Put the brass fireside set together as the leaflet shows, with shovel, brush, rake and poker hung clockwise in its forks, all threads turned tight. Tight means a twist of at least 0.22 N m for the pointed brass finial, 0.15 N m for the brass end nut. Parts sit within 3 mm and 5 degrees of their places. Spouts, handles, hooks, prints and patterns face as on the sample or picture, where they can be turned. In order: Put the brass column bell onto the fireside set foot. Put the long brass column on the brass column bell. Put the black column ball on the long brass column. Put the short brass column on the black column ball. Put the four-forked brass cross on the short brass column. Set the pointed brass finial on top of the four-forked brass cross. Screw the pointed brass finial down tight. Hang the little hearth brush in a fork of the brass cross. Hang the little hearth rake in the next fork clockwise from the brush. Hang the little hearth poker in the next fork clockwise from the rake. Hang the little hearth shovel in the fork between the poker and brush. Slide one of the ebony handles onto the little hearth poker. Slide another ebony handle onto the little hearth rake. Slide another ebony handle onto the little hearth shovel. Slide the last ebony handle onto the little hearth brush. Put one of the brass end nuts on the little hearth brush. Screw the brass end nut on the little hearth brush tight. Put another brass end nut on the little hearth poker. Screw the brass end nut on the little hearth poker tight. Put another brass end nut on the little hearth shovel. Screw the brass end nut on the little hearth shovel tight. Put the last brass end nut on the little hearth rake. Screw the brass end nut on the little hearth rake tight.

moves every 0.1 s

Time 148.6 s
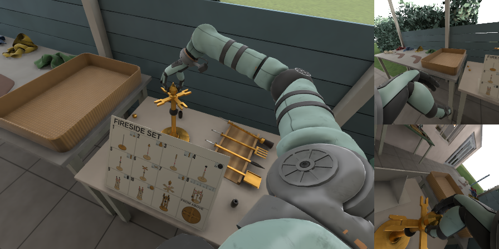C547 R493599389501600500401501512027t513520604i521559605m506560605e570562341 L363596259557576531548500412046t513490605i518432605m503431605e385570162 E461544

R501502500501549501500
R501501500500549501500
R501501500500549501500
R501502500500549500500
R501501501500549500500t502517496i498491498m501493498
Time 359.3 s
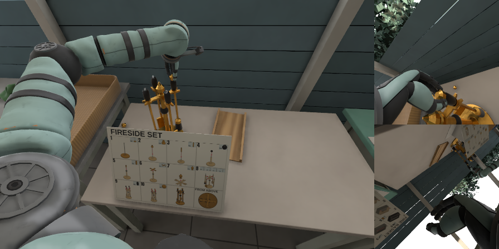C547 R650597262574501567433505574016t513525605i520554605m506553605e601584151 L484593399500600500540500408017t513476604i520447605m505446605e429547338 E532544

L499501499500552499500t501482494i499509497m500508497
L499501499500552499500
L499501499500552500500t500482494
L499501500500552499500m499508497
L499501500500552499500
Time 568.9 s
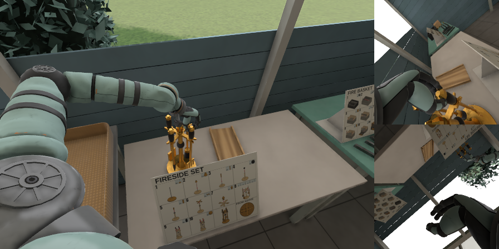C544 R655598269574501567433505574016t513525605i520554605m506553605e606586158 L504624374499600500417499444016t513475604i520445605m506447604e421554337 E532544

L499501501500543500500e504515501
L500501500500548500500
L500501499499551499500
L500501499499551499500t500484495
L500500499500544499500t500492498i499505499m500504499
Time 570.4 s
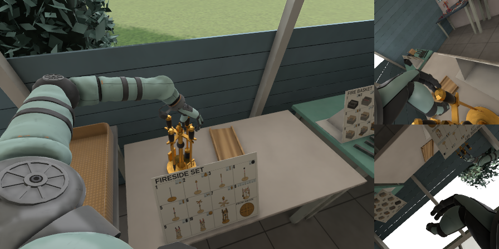C544 R655599269574501567433505574016t513525605i520554605m506553605e606586158 L504625375498600500400498497033t513483604i520438605m505437605e423559338 E532544

L500500498500456498500
L500501498500459499500e496500498
L500501500500455500500
L500500502501449499500
L500500502501446499500
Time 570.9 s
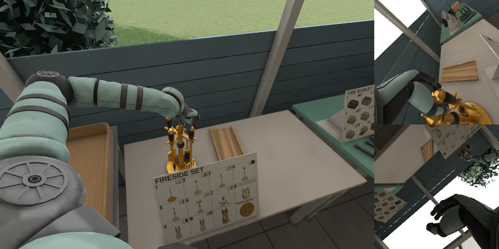C544 R655599269574501567433505574016t513525605i520554605m506553605e606586158 L504625374499600499437499422033t512484604i520438605m506438605e423559338 E532544

L500500501501446500500t500499500i500501500m500501500
L500500501501446501500t500495500i500505500m500505500
L500500501500447501500
L500500500500455501500i500505500m500505500e540500510
L500501499501466501500t500497500i500505500m500505500
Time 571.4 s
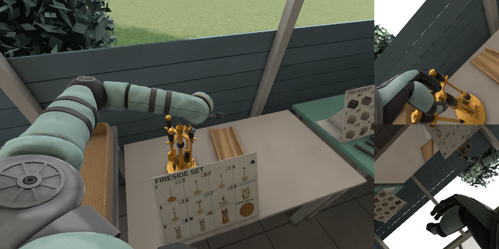C544 R654599269574502567433505574016t513525605i520554605m506553605e606586158 L505624375501600500537499407024t513480604i520443605m506443605e440563343 E532544

L499501499500481501500t500497500i500505500m500505500
L499500500500493501500t500497500i500505500m500505500
Lt500501500i500505500m500499500
Lt501495499i500502499m499503499
Lt501486496i499505498m499506497
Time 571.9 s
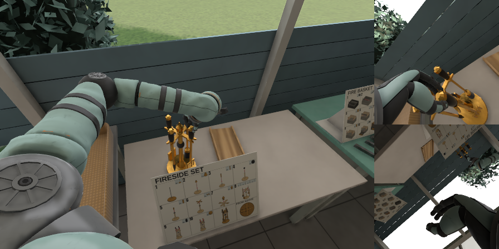C544 R654598269574502567433505574016t513525605i520554605m506553605e606586158 L505624375500600501552500415020t512479604i520448606m506446605e445562344 E532544

L499501499500501500500t502484496m499507497
L499501499499509500500t501488497m500506498
L499501499499520500500t501488497i499506498m500506498
L498501499499534500500t500487497
L498501499499546500500t500485496i499507498m500507497
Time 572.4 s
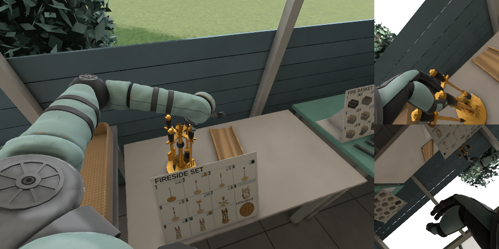C544 R654599269574502567433505574016t513525605i520554605m506553605e606586158 L504624375500600499525499403017t514476604i520448605m505446605e438563343 E532544

L498501499500552499500t500484495i498508498m500508497
L498501499500554499500t500482494i498509497m500509496
L499501499500554499500
L499502499499554499500t499483494
L498502499499551499500
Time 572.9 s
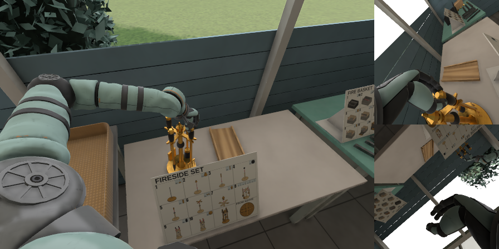C544 R654598269574501567433505574016t513525605i520554605m506553605e606586158 L505624374499600499432498427016t514476604i520448605m505447605e421559337 E532544

L498501500500547499500
L499501501500546500500
L499501501499549500500e511520503
L499501500499553499500
L499501500499554498500
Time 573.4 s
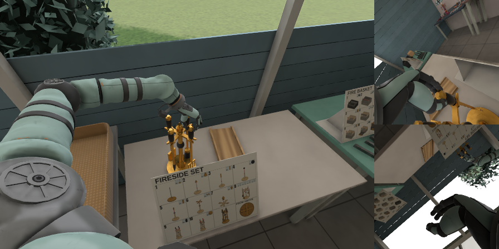C544 R655599269574501567433505574016t513525605i520554605m506553605e606586158 L504625375499600500401499511016t513476604i520448605m505446605e425564338 E532544

L500501499499549498500t499490497i499505498m500505498
L501501499500538499500t500499500i500501500m500501500
L500500499500525500500t500501500i500499500m500499500
L499500499500512501500t500501500i500498500m500498500
L500501500501498501500t500501500i500498500m500498500
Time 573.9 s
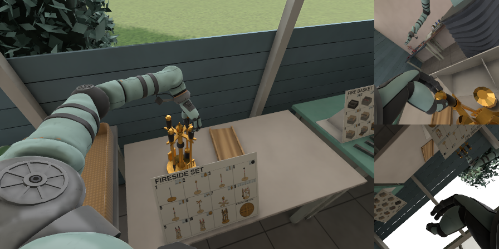C544 R654599269574502567433505574016t513525605i520554605m506553605e606586158 L504624374501600499424501565020t514478604i520446605m505445605e439569342 E532544

L499501500501485501500t500502500i500497500m500497500
L499501500500472501500t499507500i500492500m500494500
L499501499500459500500t499506500m500494500e466488492
L499501499500451500500t499504500i500495500
L498501499500448500500
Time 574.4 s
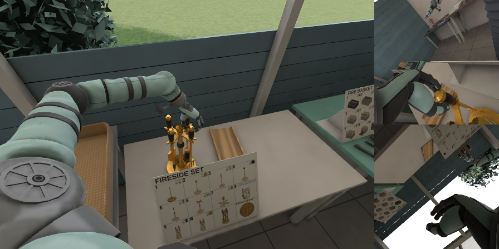C544 R654599269574502567433505574016t513525605i520554605m506553605e606586158 L504625375499600500402499521032t513483604i520438605m505439605e426564338 E532544

L499501499501449500500
L500500499500452500500
L501500498500455499500e496498498
L501501499501452500500
L500500501501449500500
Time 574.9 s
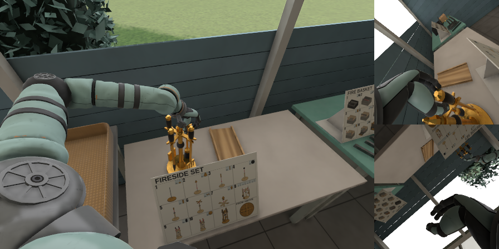C544 R655599269574501567433505574016t513525605i520554605m506553605e606586158 L504625374499600498430498428034t513484604i520438605m505438605e421560337 E532544

L499500502501448500500
L499500501501450500500
L500500501501459501500
L500500501501471501500
L499501500501485501500
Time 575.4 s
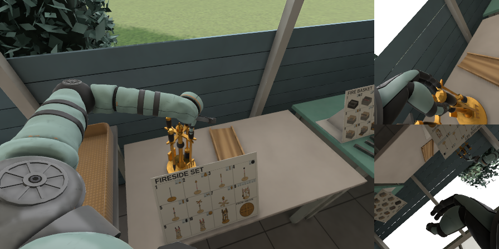C544 R654599269574502567433505574016t513525605i520554605m506553605e606586158 L504624375501600499503499400034t513484604i520438605m505438605e432565341 E532544

hold
hold
hold
L500501500500486500500
L500501500500474500500t500497500i500502500m500503500
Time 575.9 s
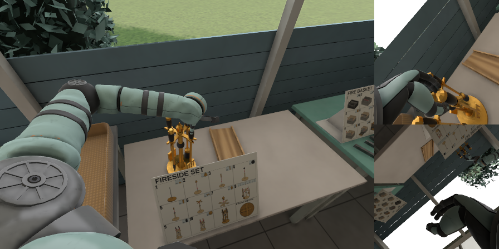C544 R655599269574501567433505574016t513525605i520554605m506553605e606586158 L504624375500600500516500401034t513484604i520438605m505438605e435566342 E532544

L501501500500482500500t500495500i500505500m500505500
Lt500495500
Lt500496500i500505500m500505500
L498501499500501500500t500496500i500505500m500505500
Lt500496500i500505500m500505500
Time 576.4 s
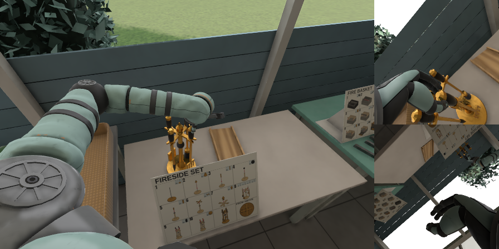C544 R655599269574501567433505574016t513525605i520554605m506553605e606586158 L505624375500600500531500405022t513479604i520444605m505444605e439566342 E532544

L499501500500501500500t500501500i500505500m500505500
Lt500496499i500502499m500502499
L500501499t501488497i499504498m500504498
Lt501480493i499507497m499507496
Lt501480493i498508497m499508496
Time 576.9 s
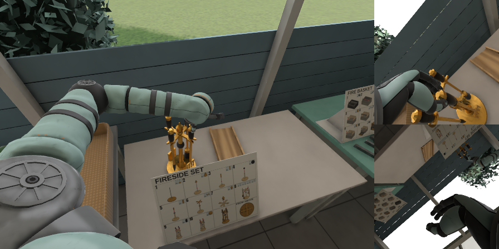C544 R654599269574502567433505574016t513525605i520554605m506553605e606586158 L504625375500600500530500405018t513476604i520446605m505446605e439566342 E532544

Lt501481494i498510497m500509496
hold
L499500500500502500500
L499500499500511500500
L500500499500522500500
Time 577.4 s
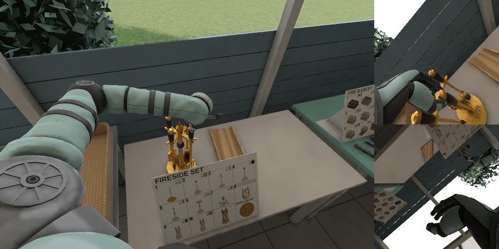C544 R654599269574502567433505574016t513525605i520554605m506553605e606586158 L504625375500600500523500403017t513476604i520446605m505446605e437566342 E532544

L500500499500535500500
L499500499500544500500
L499500499500548499500
L500500499500546499500
L500500500500537499500
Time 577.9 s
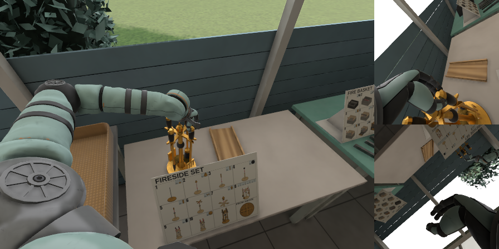C544 R655599269574501567433505574016t513525605i520554605m506553605e606586158 L505625374499600500455500411017t513476604i520446605m506446605e423563337 E532544

L500500500500527499500
L500500500500514500500
hold
hold
hold
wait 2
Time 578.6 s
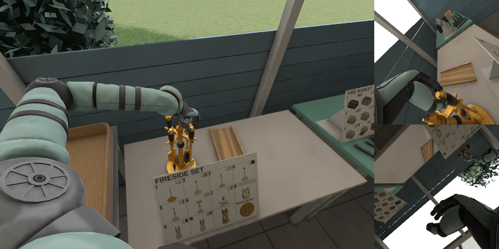C544 R655599269574501567433505574016t513525605i520554605m506553605e606586158 L505625375500600500429500430017t514476604i520446605m506447605e420561337 E532544

L500499499
hold
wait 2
L499500499499513500500t499480493i499510497m499510497
L499500499499525500500t499478492i499511497m499510496
L499499500500529499500m499511496
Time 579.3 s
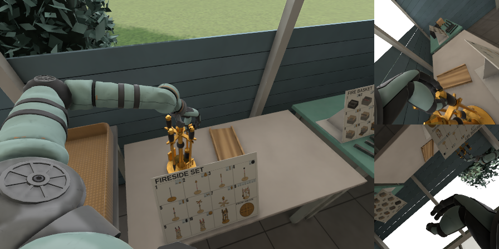C544 R654599269574502567433505574016t513525605i520554605m506553605e606586158 L505625374499600499417499444016t514475604i520446605m505447605e420560336 E532544

L499499500500527499500i498511496
L500499500501517499500
hold
hold
hold
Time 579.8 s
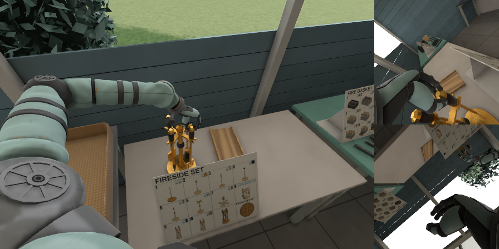C544 R655599269574501567433505574016t513525605i520554605m506553605e606586158 L505624375501600500406501467016t514475604i520446605m504448605e420560337 E532544

L500499499500510500500
L500499499500520500500
L500500499500523500500
L500500499500522500500t497478491
L500499499500514500500
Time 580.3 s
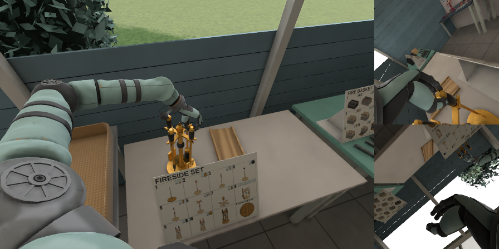C544 R655599269574502567433505574016t513525605i520554605m506553605e606586158 L505624374501600500400501493016t516475604i520447605m504448605e423564337 E532544

hold
L500500499500501500500t495479492
hold
hold
L500500499500513501500
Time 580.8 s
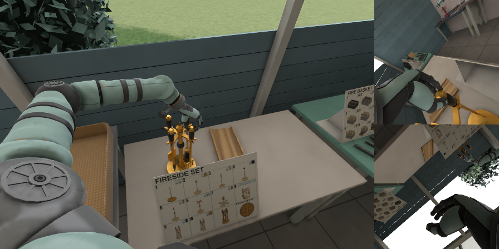C544 R655599269574501567433505574016t513525605i520554605m506553605e606586158 L505624374500600500400500504015t516475604i520447605m504448605e424564338 E532544

L500500499500524500500t494479491
L500499500500517500500
L500499500500506500500
Lt492479492
hold
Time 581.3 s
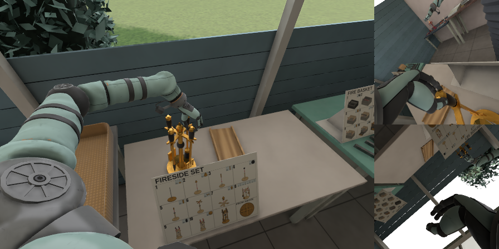C544 R655599269574501567433505574016t513525605i520554605m506553605e606586158 L505624374500600499403501524015t516475604i520447605m504448605e428567339 E532544

hold
L500500500500510500500
L500500499501518500500
L500500500501513500500t491479491m501510495
L500500500500505500500
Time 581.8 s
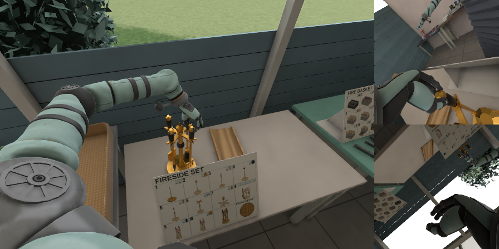C544 R655599269574501567433505574016t513525605i520554605m506553605e606586158 L505624374501600500408501539015t516475604i520447605m504448605e431568340 E532544

hold
hold
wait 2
L500500500500491500500t490480492i499509497m500509496e493493499
L500500500500483500500t495487495i499507498m500506497
L499499500500488500500t498495499i500502500m500502499
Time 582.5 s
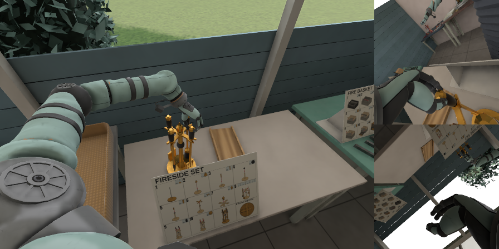C544 R655599269574501567433505574016t513525605i520554605m506553605e606586158 L505624374501600500404501527016t514475604i520447605m505447605e428566339 E532544

L499500500500496500500t501500500i500499500m500501500
Lt501501500i500499500m500499500
Lt501501500i500498500
Lt500502500i500497500m500498500
Lt499505500i500494500m500494500
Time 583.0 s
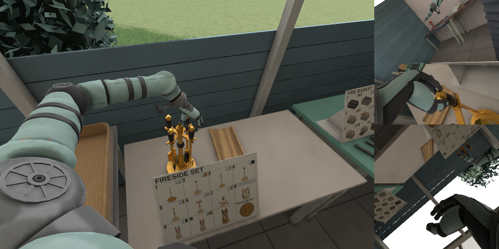C544 R654599269574502567433505574016t513525605i520554605m506553605e606586158 L505624374501600500403501524021t516478604i520444605m505445605e427566339 E532544

Lt498507500i500494500m500493500
Lt498505500
Lt498502500m501497500
Li500499500
Lt499500500
Li500499500
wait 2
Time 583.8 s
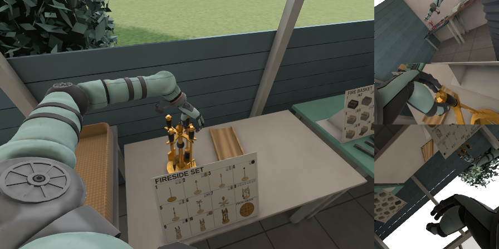C544 R655599269574501567433505574016t513525605i520554605m506553605e606586158 L505624374500600500403501524034t513484604i520438605m506438605e427566339 E532544

L500501500500485501500
L500501500500473501500t500497500i500502500m500503500
L499501499500481500500t500495500i500505500m500506500
hold
Lt499496500i500505500m500506500
